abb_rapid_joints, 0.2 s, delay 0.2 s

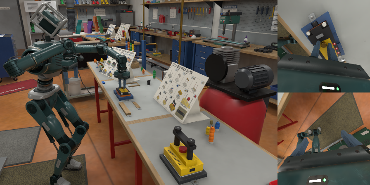R joints 110 74 -85 117 -74 108 -134, 358 -333 232, 0 0 -100, 0 -100 0, 110. L joints 93 4 -104 52 -78 83 125, 573 32 69, -3 2 -100, 98 -19 -3, 24. Torso joints 390. Base. Camera 984 -1500 622, -17 92 -36, 98 18 -1
T_ROB_R: MoveAbsJ [109.6,74.4,-85.3,117.3,-73.8,108.2,-134.3], vmax, fine, tool0;
T_ROB_R: g_MoveTo 110.0;
T_ROB_L: MoveAbsJ [93.4,3.8,-104.2,51.8,-78.4,83.2,125.4], vmax, fine, tool0;
T_ROB_L: g_MoveTo 24.4;
Set_torso [389.8];
Set_base [0.0,0.0,0.0];

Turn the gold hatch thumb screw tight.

T_ROB_L: MoveAbsJ [93.9,4.4,-105.2,52.1,-76.2,81.9,166.3], vmax, fine, tool0;
Set_base [0.2,-0.1,0.0];
